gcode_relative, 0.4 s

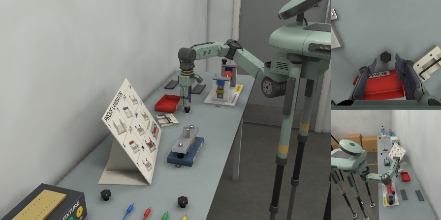R 598 232 64, 0 0 -100, -15 99 0, 48. Base. Camera -362 1529 735, 59 -69 -41, -77 -64 -3

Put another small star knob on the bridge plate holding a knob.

G91 G1 X0.3 Y0.0 Z-25.7
